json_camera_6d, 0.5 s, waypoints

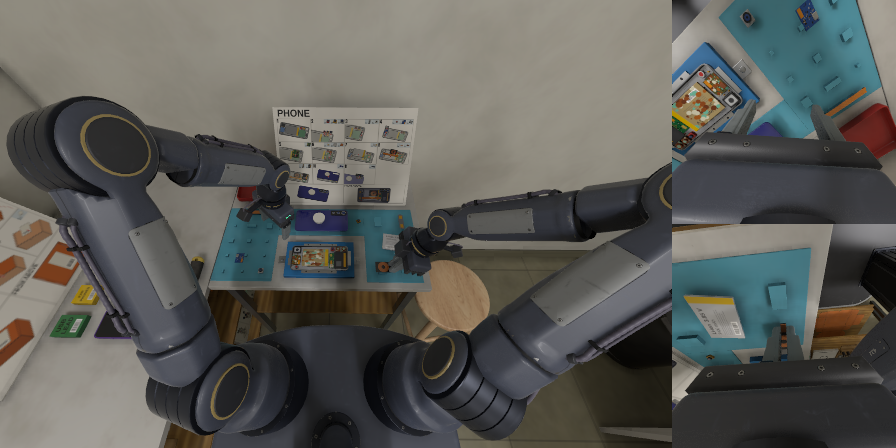R 160 116 703, -35 52 78, -1 83 -56, 8. L -177 5 739, -14 55 83, -73 -62 28, 80. Base. Head 0 56. Camera 1444, 0 -56 -83
{"right": {"position": [0.160, 0.116, 0.703], "rotation": [0.938, 0.205, 0.280, -0.013, 0.828, -0.561], "gripper": 0.008}, "left": {"position": [-0.177, 0.005, 0.739], "rotation": [-0.665, 0.565, -0.488, -0.733, -0.618, 0.283], "gripper": 0.080}, "base": [0.000, 0.000, 0.000], "head": [0.000, 0.977]}

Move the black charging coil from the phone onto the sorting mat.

{"right": {"position": [0.159, 0.117, 0.704], "rotation": [0.939, 0.203, 0.277, -0.014, 0.829, -0.560], "gripper": 0.008}, "left": {"position": [-0.080, 0.061, 0.705], "rotation": [-0.132, 0.822, -0.554, -0.991, -0.122, 0.055], "gripper": 0.080}, "base": [0.000, 0.000, 0.000], "head": [-0.001, 0.976]}
